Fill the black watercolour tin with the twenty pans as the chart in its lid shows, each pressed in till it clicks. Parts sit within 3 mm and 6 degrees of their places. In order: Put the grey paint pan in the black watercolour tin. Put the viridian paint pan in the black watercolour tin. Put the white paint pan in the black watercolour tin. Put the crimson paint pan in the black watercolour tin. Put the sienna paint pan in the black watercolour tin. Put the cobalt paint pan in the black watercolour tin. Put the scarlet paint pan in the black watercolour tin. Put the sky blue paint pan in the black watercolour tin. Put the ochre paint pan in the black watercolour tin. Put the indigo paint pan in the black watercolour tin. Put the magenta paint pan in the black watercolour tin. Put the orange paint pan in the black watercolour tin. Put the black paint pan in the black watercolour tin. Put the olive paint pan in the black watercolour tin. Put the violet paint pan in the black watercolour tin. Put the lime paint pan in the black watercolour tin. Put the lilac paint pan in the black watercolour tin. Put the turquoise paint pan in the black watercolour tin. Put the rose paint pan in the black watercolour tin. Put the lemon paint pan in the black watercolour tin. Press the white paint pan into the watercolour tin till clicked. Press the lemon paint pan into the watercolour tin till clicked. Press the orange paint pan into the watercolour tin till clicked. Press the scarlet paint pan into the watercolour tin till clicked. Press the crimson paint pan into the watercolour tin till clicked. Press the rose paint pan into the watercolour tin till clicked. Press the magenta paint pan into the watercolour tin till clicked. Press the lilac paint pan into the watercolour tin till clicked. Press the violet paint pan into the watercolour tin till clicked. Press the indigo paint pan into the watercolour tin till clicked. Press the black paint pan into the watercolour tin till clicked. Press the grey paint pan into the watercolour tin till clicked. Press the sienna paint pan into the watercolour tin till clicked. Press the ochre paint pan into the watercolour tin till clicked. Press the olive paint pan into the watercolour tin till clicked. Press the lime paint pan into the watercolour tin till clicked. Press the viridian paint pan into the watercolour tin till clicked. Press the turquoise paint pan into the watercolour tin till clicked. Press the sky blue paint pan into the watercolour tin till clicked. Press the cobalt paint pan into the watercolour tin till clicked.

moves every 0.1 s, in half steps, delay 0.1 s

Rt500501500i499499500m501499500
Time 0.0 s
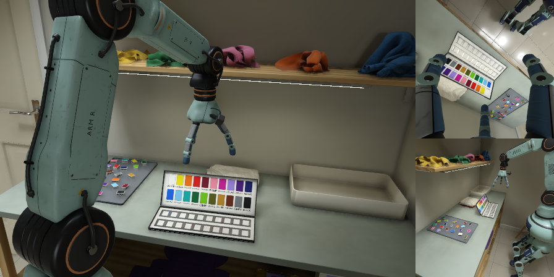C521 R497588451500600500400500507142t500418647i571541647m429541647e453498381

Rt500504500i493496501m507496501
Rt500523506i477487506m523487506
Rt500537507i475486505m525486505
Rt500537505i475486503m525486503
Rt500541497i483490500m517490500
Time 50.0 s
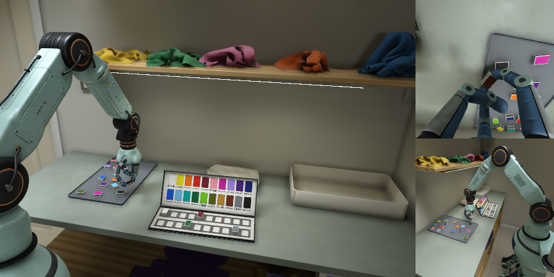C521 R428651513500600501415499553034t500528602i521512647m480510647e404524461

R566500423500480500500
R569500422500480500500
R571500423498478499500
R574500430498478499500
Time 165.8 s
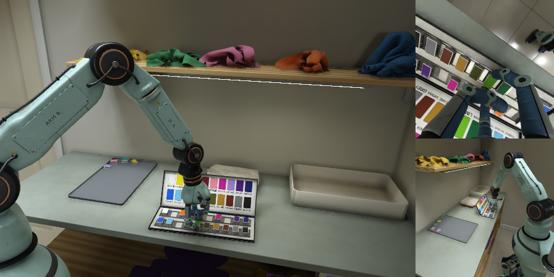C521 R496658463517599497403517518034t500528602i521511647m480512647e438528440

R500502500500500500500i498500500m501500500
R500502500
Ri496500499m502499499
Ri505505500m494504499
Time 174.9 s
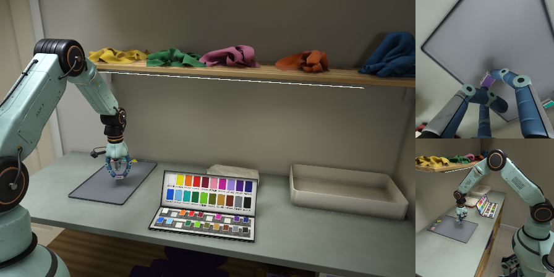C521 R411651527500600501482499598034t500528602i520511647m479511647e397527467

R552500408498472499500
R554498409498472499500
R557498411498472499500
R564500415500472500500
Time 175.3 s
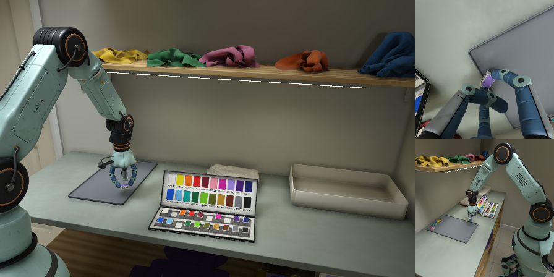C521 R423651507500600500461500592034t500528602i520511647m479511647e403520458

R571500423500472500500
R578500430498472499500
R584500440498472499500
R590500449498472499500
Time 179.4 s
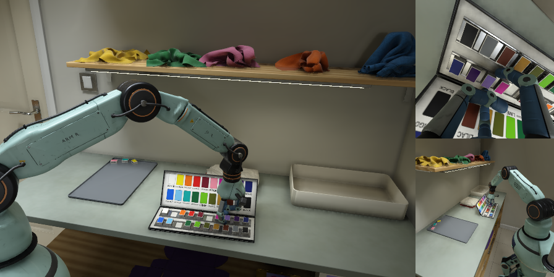C521 R521659472501600500402501518044t500528602i527515646m473515647e454551441

hold
R493480500
R480462502
R448460506
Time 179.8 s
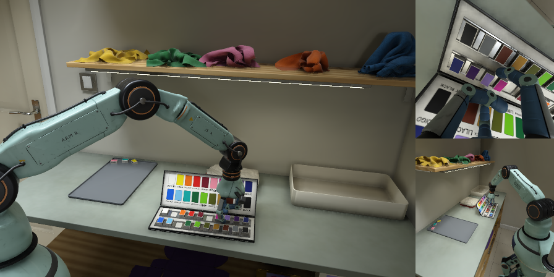C521 R520656472501600500402501518045t500528602i528516647m473516647e454549440

R415468510
R396480511
R392492511
R392500511
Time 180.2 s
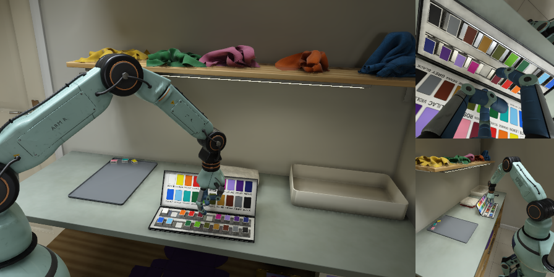C521 R501651474502600501402502518045t500528602i528516647m473516647e443535442

R393500512
R392500513
R392500513501502503500
R393500521500510504500
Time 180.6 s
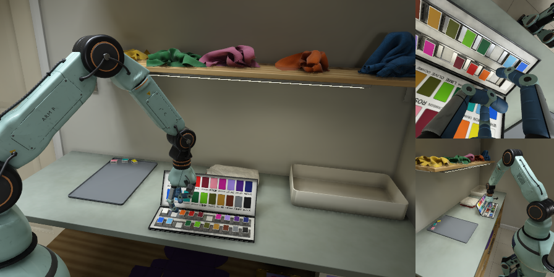C521 R477651477502600501402502519045t500528602i528516647m473516647e431524444

R397498530499520506500
R401500542500528507500
R407500552503532506500
R417500563503534506500
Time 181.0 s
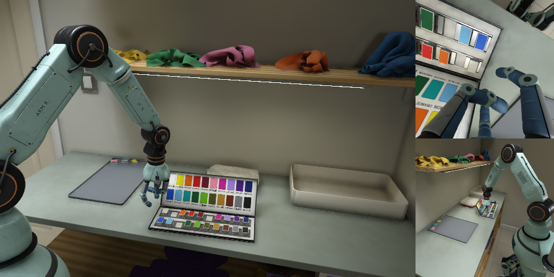C521 R455651485499600501406498535045t500528602i528516647m473516647e420519447

R423500576502536508500
R433500586504534509500
R444502592505534507500
R451502596506534506500
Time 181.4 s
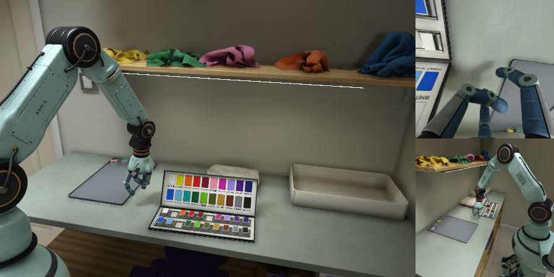C521 R438651502494600504419493558045t500528602i528516647m473516647e413520453

R457500598506534506500
R457500600506534506500
R456500602506534506500
R458500599507534504500
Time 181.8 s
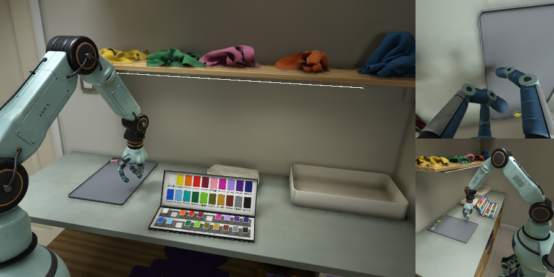C521 R428651524492599510437488577045t500528602i528516647m473516647e408526462

R458500599507534504500
R458500599508534502500
R458502599508534502500
R457502600508534502500
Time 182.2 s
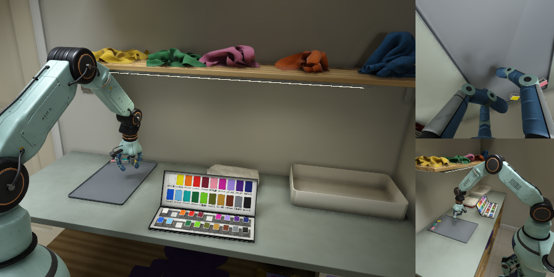C521 R418651546493598516459483590045t500528602i528516647m473516647e403534470

R457502600508534502500
R457500598508534502500
R458500599509534501500
R460504595507532500500
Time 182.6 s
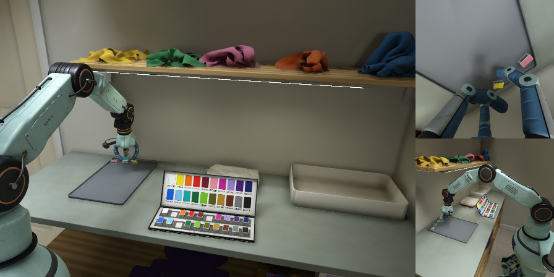C521 R408651568496597522484478596045t500528602i528516647m473516647e397546479

R463510587507530500500
R474516561506520501500
R486520536504508500500
R495512516
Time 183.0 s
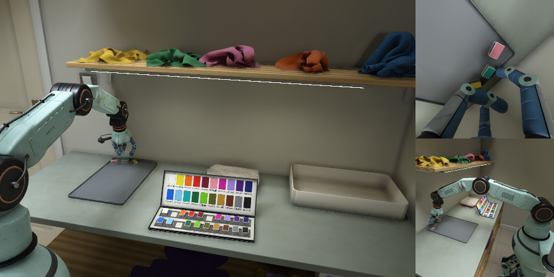C521 R402653584500597526502474597045t500528602i528516647m473516647e392562487

hold
R500500500
hold
R500502500
R499514497
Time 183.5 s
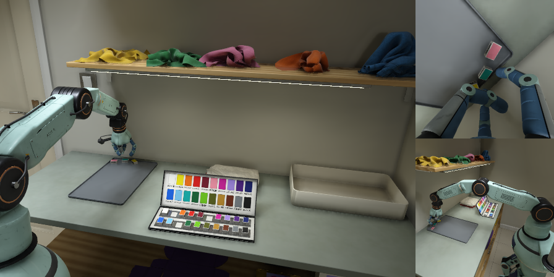C521 R401654586500596526502473596045t500528602i528516647m473516647e391566487

R499526495498500499500
R499528497
R500524500
R500514500
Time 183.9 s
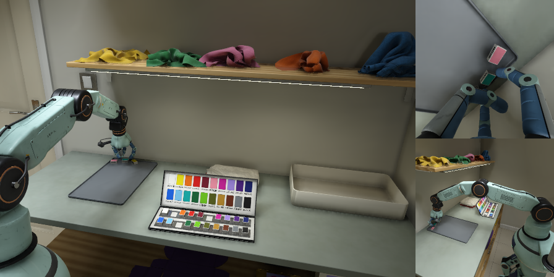C521 R401659585501597526502474597045t500528602i528516647m473516647e391568488

R500504500
hold
hold
Ri492496500m508496500
hold
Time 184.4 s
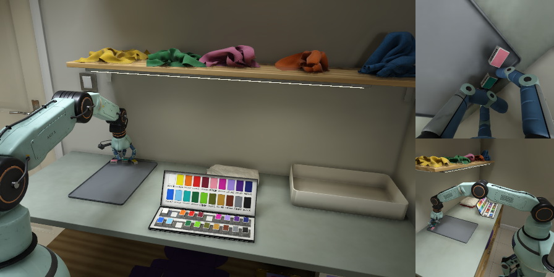C521 R401661585501597526502474597045t500528602i528516647m473516647e391569488

hold
hold
Ri496498499m504498499
Ri494497498m506497497
Ri492496497m507497496
